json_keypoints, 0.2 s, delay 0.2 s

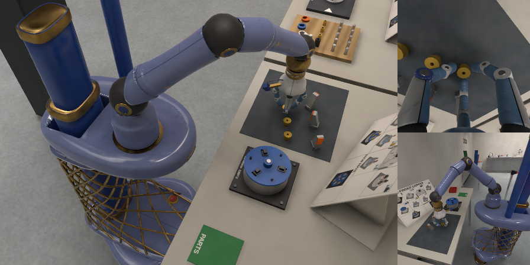R 453 321 881, 0 0 -100, -16 99 0, 32, tips 0 -24 147, 21 12 146, -21 12 146. Base. Camera 550 -569 1817, -27 56 -78, 91 42 -2
{"arm": {"points": [453.5, 320.7, 1001.1, 457.4, 294.9, 881.1, 449.1, 346.3, 881.1], "thumb": [0.0, -23.6, 146.8], "index": [21.3, 12.4, 146.4], "middle": [-20.6, 12.0, 146.2]}, "base": [0.0, 0.0, 0.000]}

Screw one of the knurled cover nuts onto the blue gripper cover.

{"arm": {"points": [453.1, 320.4, 998.7, 455.1, 306.7, 878.7, 450.7, 334.2, 878.8], "thumb": [0.0, -15.3, 146.8], "index": [15.0, 9.2, 146.5], "middle": [-14.4, 8.9, 146.4]}, "base": [0.2, -0.1, 0.000]}
